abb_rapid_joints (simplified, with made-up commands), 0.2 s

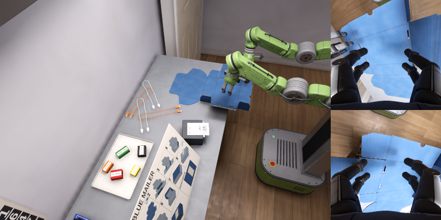R joints 0 -11 68 55 72 -142 -43, 510 -131 58, 1 28 -96, -24 93 27, 80, tips 19 -48 147, 18 48 146, -18 48 147, -18 -47 146. L joints -8 12 60 41 78 -148 -34, 569 57 120, -4 -28 -96, 32 90 -28, 80, tips 19 48 147, 18 -48 147, -18 -48 147, -18 48 147. Torso joints 685. Base. Camera 579 966 1036, 27 -55 -79, -94 -32 -9
T_ROB_R: MoveAbsJ [0.4,-11.2,67.8,54.6,72.5,-141.7,-43.1], v10, fine, tool0;
T_ROB_R: g_MoveTo 79.9;
T_ROB_R: Set_thumb [18.5,-48.2,146.5];
T_ROB_R: Set_index [18.4,47.7,146.4];
T_ROB_R: Set_middle [-18.4,47.7,146.5];
T_ROB_R: Set_ring [-18.4,-47.4,146.5];
T_ROB_L: MoveAbsJ [-7.9,12.2,60.5,41.3,78.2,-147.9,-34.1], v10, fine, tool0;
T_ROB_L: g_MoveTo 80.2;
T_ROB_L: Set_thumb [18.6,48.0,146.7];
T_ROB_L: Set_index [18.4,-48.2,146.9];
T_ROB_L: Set_middle [-18.4,-48.2,146.9];
T_ROB_L: Set_ring [-18.4,48.4,146.7];
Set_torso [685.0];
Set_base [0.0,0.0,0.0];

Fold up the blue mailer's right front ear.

T_ROB_R: MoveAbsJ [9.7,-20.2,72.9,56.8,79.6,-141.0,-40.2], v300, fine, tool0;
T_ROB_R: g_MoveTo 80.0;
T_ROB_R: Set_index [18.4,47.9,146.2];
T_ROB_R: Set_middle [-18.4,47.9,146.9];
T_ROB_R: Set_ring [-18.4,-47.7,146.5];
T_ROB_L: MoveAbsJ [-13.6,14.0,48.8,48.9,63.3,-144.6,-46.2], v300, fine, tool0;
T_ROB_L: g_MoveTo 80.5;
T_ROB_L: Set_thumb [18.6,48.1,146.8];
T_ROB_L: Set_index [18.4,-48.4,146.9];
T_ROB_L: Set_middle [-18.4,-48.4,146.9];
T_ROB_L: Set_ring [-18.4,48.8,146.7];
Set_base [0.1,0.1,0.0];
